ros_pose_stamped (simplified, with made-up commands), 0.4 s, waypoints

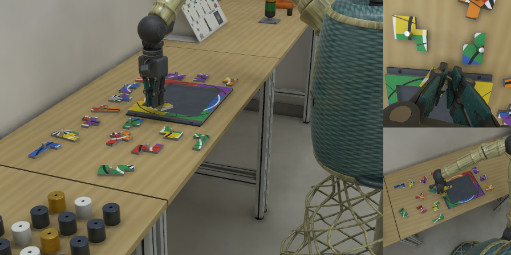R 671 -149 75, 0 2 -100, 85 -53 -1, 11. Base. Camera 485 1478 747, 4 -90 -43, -100 -4 -1
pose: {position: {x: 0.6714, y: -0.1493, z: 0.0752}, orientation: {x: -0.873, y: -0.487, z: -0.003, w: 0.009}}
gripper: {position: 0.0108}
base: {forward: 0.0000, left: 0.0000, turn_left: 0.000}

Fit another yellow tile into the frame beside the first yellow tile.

pose: {position: {x: 0.7058, y: -0.2371, z: 0.0765}, orientation: {x: -0.984, y: -0.177, z: -0.001, w: 0.006}}
gripper: {position: 0.0070}
base: {forward: -0.0007, left: 0.0000, turn_left: 0.000}
